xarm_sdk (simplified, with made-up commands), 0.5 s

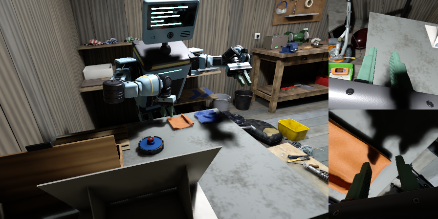R 304 -97 35, 4 4 -100, -80 -60 -6, 40. L 633 162 264, 83 -29 -47, -33 -94 1, 22. Base. Camera 1261 -553 558, -83 38 -42, 44 89 -7
right.set_servo_cartesian([304.4, -96.8, 34.7, -176.7, 0.2, -53.0])
right.set_gripper_position(306)
left.set_servo_cartesian([632.9, 162.3, 263.7, 178.9, -61.9, -18.2])
left.set_gripper_position(171)
base.move(0.0, 0.0, 0.0)

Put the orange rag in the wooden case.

right.set_servo_cartesian([304.2, -96.9, 18.0, -176.6, 0.2, -53.1])
left.set_servo_cartesian([632.9, 162.5, 263.9, 178.9, -61.9, -18.2])
